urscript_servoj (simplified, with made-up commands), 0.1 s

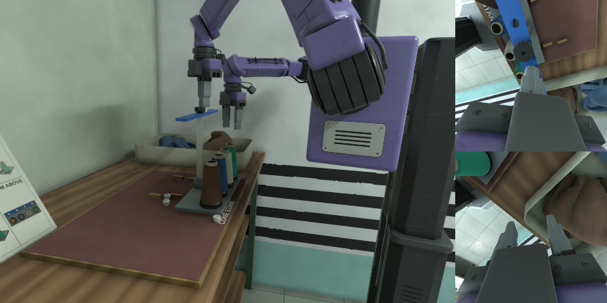R joints 112 61 72 115 -46 -105 20, 454 -239 186, 0 0 -100, 91 -41 0, 50. L joints 156 -8 36 90 14 -78 132, 455 -12 281, 0 0 -100, 94 -33 0, 0. Torso joints 735. Base. Camera 62 762 341, 37 -90 -23, -92 -38 3
right: servoj([1.9634, 1.0641, 1.2569, 2.0100, -0.8047, -1.8386, 0.3409])
right: rq_move(118)
left: servoj([2.7223, -0.1477, 0.6250, 1.5723, 0.2437, -1.3591, 2.3010])
left: rq_move(255)
set_torso([0.735])
set_base([0.000, 0.000, 0.0000])

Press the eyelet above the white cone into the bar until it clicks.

left: servoj([2.7177, -0.1509, 0.6236, 1.5757, 0.2397, -1.3481, 2.2975])
set_base([0.000, 0.000, -0.0002])
